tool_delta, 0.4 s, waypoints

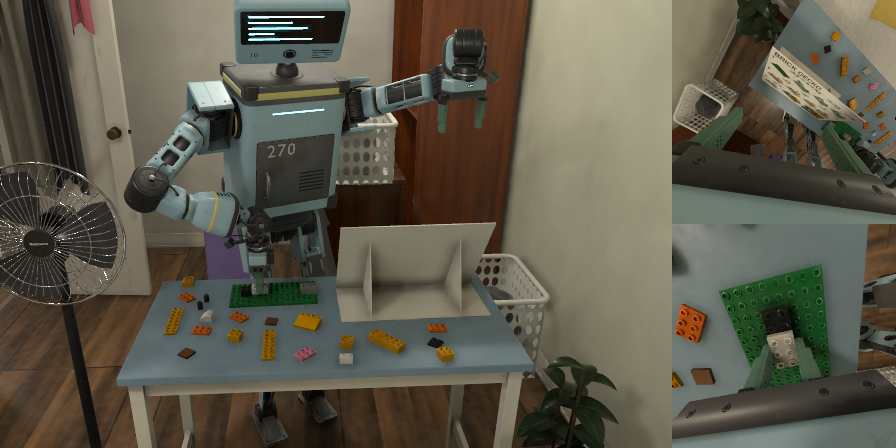R -225 795 1470, -1 100 0, -10 0 99, 31. L 329 316 1466, 0 100 0, -89 0 -46, 110. Base. Camera 828, 0 38 93, 100 0 0

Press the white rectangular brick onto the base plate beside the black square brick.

R499500509500500500470 L500500500 B500500500
